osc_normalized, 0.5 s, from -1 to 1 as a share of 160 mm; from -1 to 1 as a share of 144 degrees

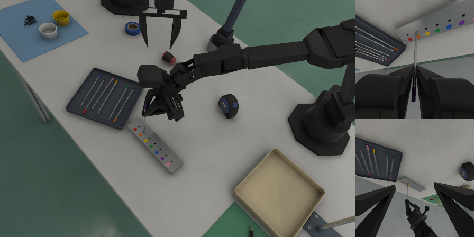R 307 -72 170, 41 40 -82, -70 71 -1, 66. L 493 46 124, 53 -33 -78, 53 85 -1, 3. Camera 785 295 713, -48 -25 -84, -63 77 14

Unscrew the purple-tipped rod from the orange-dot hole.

[0.000, 0.000, 0.000, 0.000, 0.000, 0.000, -1.00, 0.000, 0.001, 0.002, 0.002, -0.006, 0.286, 1.00]
